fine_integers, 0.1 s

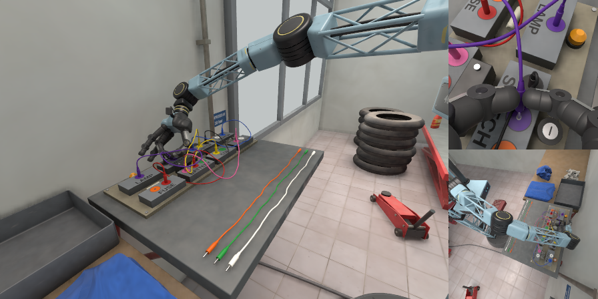R 904 -40 60, -11 73 -68, 99 14 0, 2, tips 0 -16 159, 30 94 176, 0 9 160, -30 94 176. Base. Camera 416 526 378, 39 -84 -39, -92 -40 -5
90402,-4034,6045,-15928,-18329,-6906,155,0,-1568,15856,3034,9438,17613,0,917,16029,-3034,9447,17632,0,0,0

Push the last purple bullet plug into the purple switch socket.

90543,-5049,6156,-15953,-18553,-6762,6,0,-411,15119,3034,9524,17605,0,-876,14851,-3034,9487,17612,5,0,-4
